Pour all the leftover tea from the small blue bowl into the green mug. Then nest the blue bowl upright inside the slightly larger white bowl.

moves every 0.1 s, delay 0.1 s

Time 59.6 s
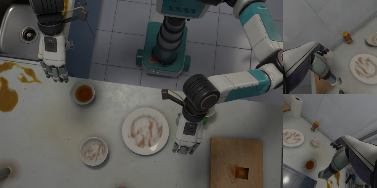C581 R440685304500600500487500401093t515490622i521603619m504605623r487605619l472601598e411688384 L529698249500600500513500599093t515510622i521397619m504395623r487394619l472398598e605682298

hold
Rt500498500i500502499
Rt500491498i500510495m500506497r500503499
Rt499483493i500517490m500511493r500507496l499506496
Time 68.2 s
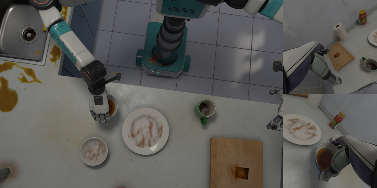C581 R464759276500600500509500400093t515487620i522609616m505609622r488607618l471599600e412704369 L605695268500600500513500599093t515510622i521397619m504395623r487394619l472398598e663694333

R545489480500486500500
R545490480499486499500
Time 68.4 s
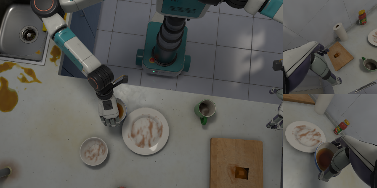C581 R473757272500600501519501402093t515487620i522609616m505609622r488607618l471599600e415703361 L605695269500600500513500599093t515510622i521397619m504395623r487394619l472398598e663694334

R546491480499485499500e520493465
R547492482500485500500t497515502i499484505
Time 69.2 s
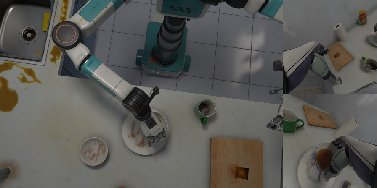C581 R515751257500600501562501421093t515487620i522609616m505609622r488607618l471599600e436701330 L606695268500600500513500599093t515510622i521397619m504395623r487394619l472398598e663693334

R549495494499484500500
R549495495499484500500
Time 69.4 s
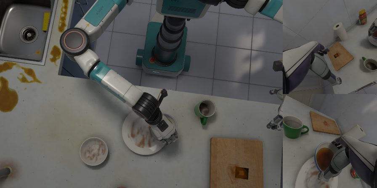C581 R526751255500600501571501430093t515487620i522609616m504609622r488607618l471599600e443700324 L606695268500600500513500599093t515510622i521397619m504395623r487394619l472398598e663694334

R550496496500484499500
R549497497500484499500t498515502m500489502r501490503
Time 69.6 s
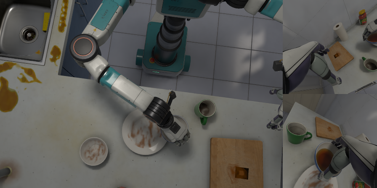C581 R537750254500600501579501439093t515487620i521609616m504609622r488607618l471599600e451701319 L606695268500600500513500599093t515510622i521397619m504395623r487394619l472398598e663693334

R547497498499485500500
R543498499499487500500e539502485
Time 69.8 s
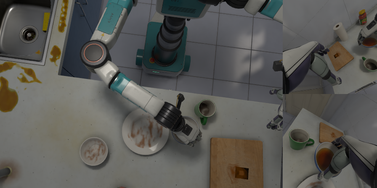C581 R548749253500600501586500449093t516487620i521609616m504608622r488606619l471599600e460703314 L606695268500600500513500599093t515510622i521397619m504395623r487394619l472398598e663693334

R537499499500488500500e535501489
R529499499500490500500
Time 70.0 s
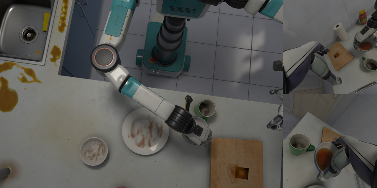C581 R557749253500600501591500458093t517487620i521609616m504608622r487605619l471599600e468704311 L606695268500600500513500599093t515510622i521397619m504395623r487394619l472398598e663694334

R523500500499493499500
R515500500499496499500t495515501i499485504
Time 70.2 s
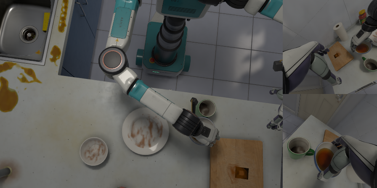C581 R563750252500600501594501465093t517487620i521609616m504608622r487605619l471599600e475704309 L606695268500600500513500599093t515510622i521397619m504395623r487394619l472398598e663694334

R508501500500497500500
R503500500500499500500
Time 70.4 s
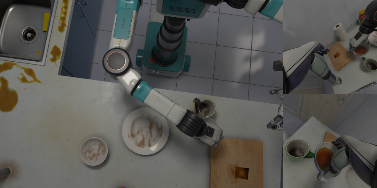C581 R566750252500600500595500467093t517487620i521609616m504608622r487605619l471599600e479705309 L606695268500600500513500599093t515510622i521397619m504395623r487394619l472398598e663694334

hold
Rt494515502
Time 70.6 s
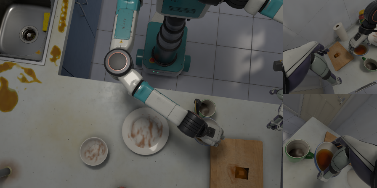C581 R567750252500600501595500468093t517487620i521609616m504608622r487605619l471599600e480706308 L606695268500600500513500599093t515510622i521397619m504395623r487394619l472398598e663694334

hold
R500499501
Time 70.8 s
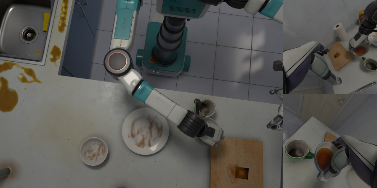C581 R567750252500600501595500468093t516487620i521609616m504608622r487605619l471599600e480706308 L606695268500600500513500599093t515510622i521397619m504395623r487394619l472398598e663694334

R500499503498500501500
R501499505496500501500
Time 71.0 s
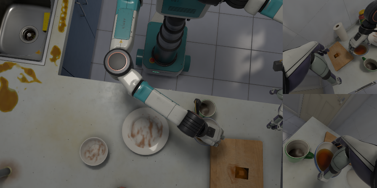C581 R567750252500600500595500468093t516486620i521609616m504608622r487605619l471599600e480706308 L606695268500600500513500599093t515510622i521397619m504395623r487394619l472398598e663694334

R502498509493500502500
R502498512490500503500t494515501r502491502
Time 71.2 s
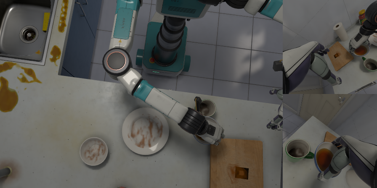C581 R567751253499600496595500468093t516486620i521609616m504608622r487605619l471599600e479705309 L606695268500600500513500599093t515510622i521397619m504395623r487394619l472398598e663694334

R503497515487500504500
R504498517485500504500e490482503
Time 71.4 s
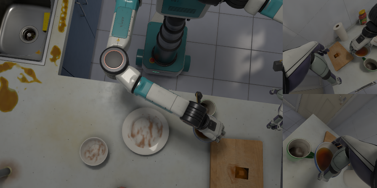C581 R567750256496599488595500468093t515486620i521609616m504608622r487605619l471599600e476703309 L606695268500600500513500599093t515510622i521397619m504395623r487394619l472398598e663694334

R504499519484500504500
R504499519484499505500
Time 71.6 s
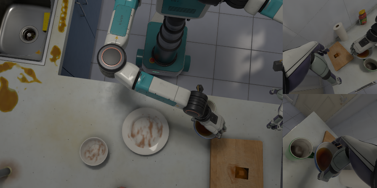C581 R568750259493597476595499468093t515487620i521609616m504608622r488605619l471599600e474699310 L606695268500600500513500599093t515510622i521397619m504395623r487394619l472398598e663694334

R503499514484499505500
R503500509484500505500r502490503
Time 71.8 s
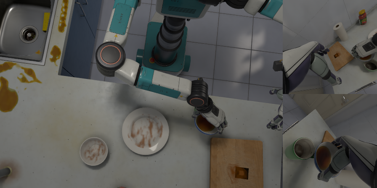C581 R569750262490593464595498469093t515487620i521609616m504608622r488605619l471599600e473696310 L606695268500600500513500599093t515510622i521397619m504395623r487394619l472398598e663694334

R502501507485500504500
R501501505485500504500
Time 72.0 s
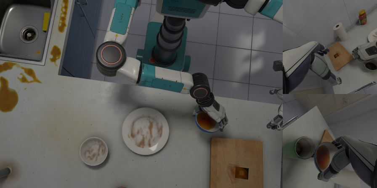C581 R570750264486587453595498469093t515487620i521609616m504608622r488605619l471599600e473696310 L606695268500600500513500599093t515510622i521397619m504395623r487394619l472398598e663694333

R500501504486500504500
R501501504486500504500e504501499
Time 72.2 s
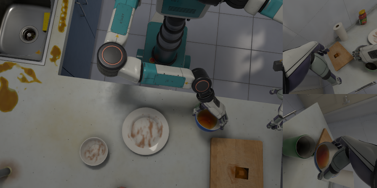C581 R569751264484581444595497469093t515487620i521609616m504608622r488605619l471599600e474696310 L606695268500600500513500599093t515510622i521397619m504395623r487394619l472398598e663694333

R501501503486500504500e508503498
R502501504486500504500
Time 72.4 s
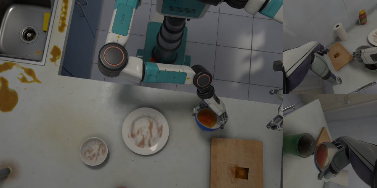C581 R570751264482574436595497469093t515487620i521609616m504608622r488605619l471599600e475697310 L606695268500600500513500599093t515510622i521397619m504395623r487394619l472398598e663694334

R501501504486500504500
R501499505485500504500
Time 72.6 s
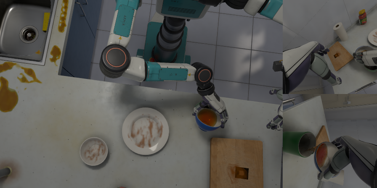C581 R570751265480567428595496469093t515487620i521609616m504608622r488605619l471599600e476698309 L606695268500600500513500599093t515510622i521397619m504395623r487394619l472398598e663694333

R502500508485500504500
R502500507486500504500
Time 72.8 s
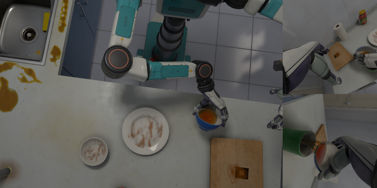C581 R570751266478558421595496470093t515487620i521609616m504608622r488605619l471599600e478700309 L606695269500600500513500599093t515510622i521397619m504395623r487394619l472398598e663694333

R501500506486500505500e510502498
R501498507486500505500e511501498
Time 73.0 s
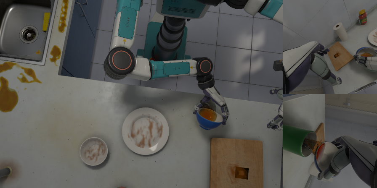C581 R571751267476548416595495470093t515487620i521609616m504608622r488605619l471599600e480702308 L606695268500600500513500599093t515510622i521397619m504395623r487394619l472398598e663694333

R502497508485500504500e512502498
R502498508485500504500e515505499
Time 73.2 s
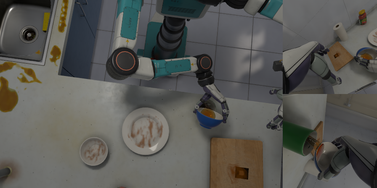C581 R571750268475538411596496471093t515487620i521609616m504608622r488605619l471599600e482702308 L606695268500600500513500599093t515510622i521397619m504395623r487394619l472398598e663694333

R502499508485500504500e515506499
R503499509484500504500e513513499
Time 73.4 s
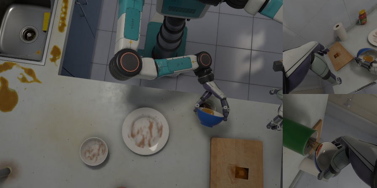C581 R571749270474527407596495472093t515487620i521609616m504608622r488605619l471599600e485703308 L606695268500600500513500599093t515510622i521397619m504395623r487394619l472398598e663694333

R503500509484500505500e509520499
R502499508484500505500e506522500
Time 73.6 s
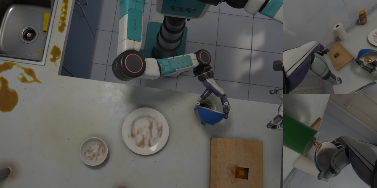C581 R572749272473515405596495472093t515487620i521609616m504608622r488605619l471599600e488705307 L606695268500600500513500599093t515510622i521397619m504395623r487394619l472398598e663694334

R501500508486500504500e505525502
R502500508487500503500e503523502
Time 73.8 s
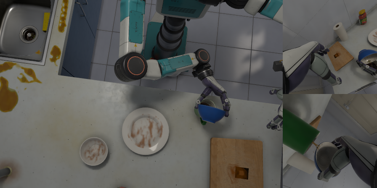C581 R572748273473503404596495473093t515487620i521609616m504608622r488605619l471599600e489710307 L606695268500600500513500599093t515510622i521397619m504395623r487394619l472398598e663694333

R502501506490500503500e503518502
R501501504492500503500e502513502
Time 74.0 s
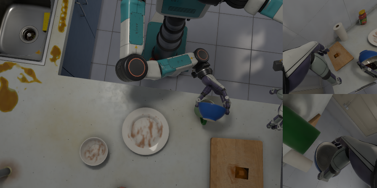C581 R573748275473493404596495474093t515487620i521609616m504608622r488605619l471599600e490715308 L606695268500600500513500599093t515510622i521397619m504395623r487394619l472398598e663694334

R500499503494500502500e500510502
R500499502
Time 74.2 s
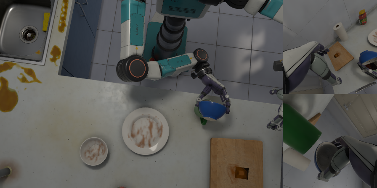C581 R573748275473488404596495474093t515487620i521609616m504608622r488605619l471599600e490718308 L606695268500600500513500599093t515510622i521397619m504395623r487394619l472398598e663694334

R500499500499500500500t494513501i499484504m500490501r502489503e499506501
R500499500499500500500
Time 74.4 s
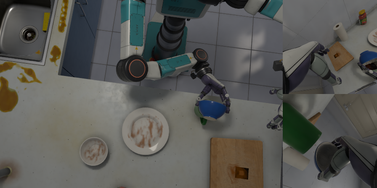C581 R573748275473486405596495474093t515487620i521609616m504608622r488605619l471599600e490720309 L606695268500600500513500599093t515510622i521397619m504395623r487394619l472398598e663694334

hold
R500499501
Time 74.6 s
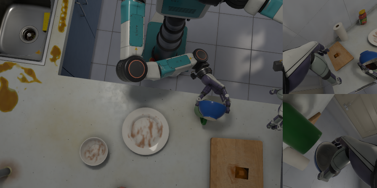C581 R573748275473486405596495474093t515487620i521609616m504608622r488605619l471599600e490721309 L606695268500600500513500599093t515510622i521397619m504395623r487394619l472398598e663694334

hold
hold
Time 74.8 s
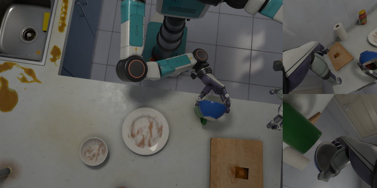C581 R573748276473486405596495474093t515487620i521609616m504608622r488605619l471599600e490721309 L606695268500600500513500599093t515510622i521397619m504395623r487394619l472398598e663694333

hold
R500500501
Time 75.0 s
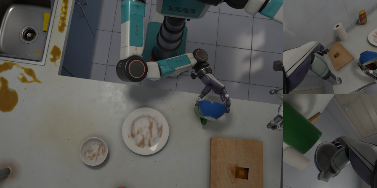C581 R573748276473486405596495474093t515487620i521609616m504608622r488605619l471599600e490721309 L606695268500600500513500599093t515510622i521397619m504395623r487394619l472398598e663694333

hold
hold
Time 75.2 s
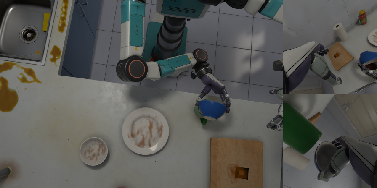C581 R573748276473486405596495474093t515487620i521609616m504608622r488605619l471599600e490721309 L606695268500600500513500599093t515510622i521397619m504395623r487394619l472398598e663694333

hold
R499497499502500499500
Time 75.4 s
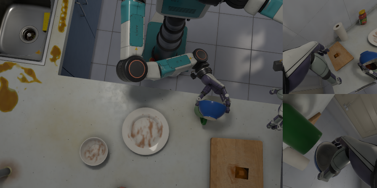C581 R573748276473486405596495474093t515487620i521609616m504608622r488605619l471599600e490721309 L606695268500600500513500599093t515510622i521397619m504395623r487394619l472398598e663694333

R499496497505500498500e492505502
R498496494510501497500e486510503
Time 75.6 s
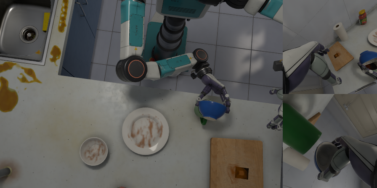C581 R573748275473488404596495474093t515487620i521609616m504608622r488605619l471599600e490721309 L606695268500600500513500599093t515510622i521397619m504395623r487394619l472398598e663694333

R497496492514500496500
R497496492516500495500
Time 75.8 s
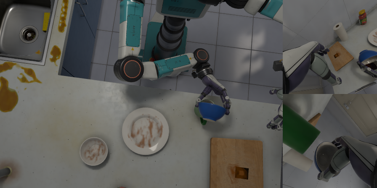C581 R572748274472498404596495472093t515487620i521609616m504608622r488605619l471599600e487723309 L606695268500600500513500599093t515510622i521397619m504395623r487394619l472398598e663694334

R498495492517500495500
R498495492518501495500
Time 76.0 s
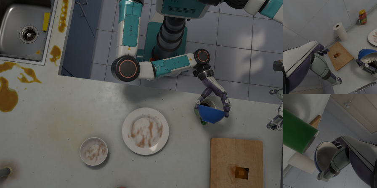C581 R572748272472511405596494472093t515487620i521609616m504608622r488605619l471599600e484723310 L606695268500600500513500599093t515510622i521397619m504395623r487394619l472398598e663694334

R497495491517503495500
R494496490516506495500
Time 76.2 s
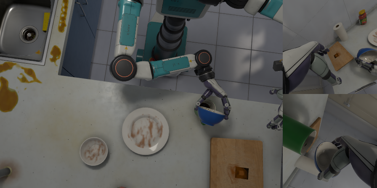C581 R571747270472525407595495470093t515487620i521609616m504608622r488605619l471599600e482722310 L606695268500600500513500599093t515510622i521397619m504395623r487394619l472398598e663694334

R490496488515507494500e496494500
R483496485515508494500
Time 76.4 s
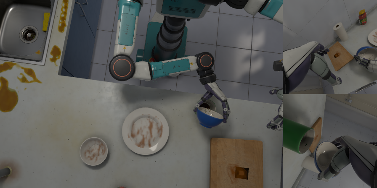C581 R570747268469538413593495464093t515487620i521609616m504608622r488605619l471599600e481722310 L606695268500600500513500599093t515510622i521397619m504395623r487394619l472398598e663694334

R476496481514510494500
R469497478513511494500
